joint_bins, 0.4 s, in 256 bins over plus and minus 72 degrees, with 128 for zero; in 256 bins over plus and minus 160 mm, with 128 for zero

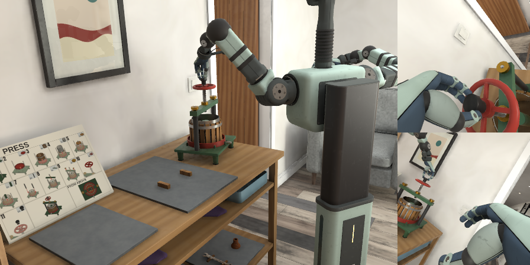R joints 146 92 54 105 39 -51 -82, 427 -295 353, 6 66 -75, 59 58 56, 60, tips 13 3 105, 20 76 105, 5 76 105, -8 34 55. L joints 169 39 24 103 49 -22 -35, 506 314 381, 0 1 -100, -100 -4 0, 24, tips 14 -20 104, 20 -58 105, 5 -56 105, -8 -34 49. Torso joints 821. Base. Camera -1069 942 643, 89 -34 -30, -37 -93 -5

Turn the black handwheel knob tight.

128 128 128 128 128 128 128 192 128 128 128 128 128 128 128 128 128 128 128 128 114 137 131 100 114 79 47 32 128 132 129 128 127 128 128 126 129 128 127 127 128 128 128 128
